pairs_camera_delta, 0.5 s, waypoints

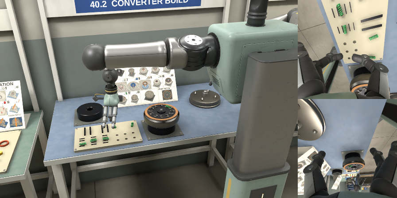R 384 -65 1493, -31 88 35, 22 43 -88, 119, tips 0 -69 145, 23 103 129, 0 67 147, -23 103 129. L -181 104 1343, 2 93 37, 11 -37 92, 20, tips 0 20 129, 23 -103 129, 0 -18 131, -23 -102 130. Base. Camera 827, -2 -88 -47

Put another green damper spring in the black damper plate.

R: position x=+0 y=+0 z=+0 grip=-1 thumb thumb_x=+0 thumb_y=+0 thumb_z=+0 index index_x=+0 index_y=+0 index_z=+0 middle middle_x=+0 middle_y=+0 middle_z=+0 ring ring_x=+0 ring_y=+0 ring_z=+0 | L: position x=-51 y=+65 z=+6 rotation rx=+1.0 ry=-12.0 rz=-5.4 thumb thumb_x=+0 thumb_y=+0 thumb_z=+0 index index_x=+0 index_y=+0 index_z=+0 middle middle_x=+0 middle_y=+1 middle_z=+0 ring ring_x=+0 ring_y=+0 ring_z=+0 | base forward=+0 left=+0 turn_left=+0.0
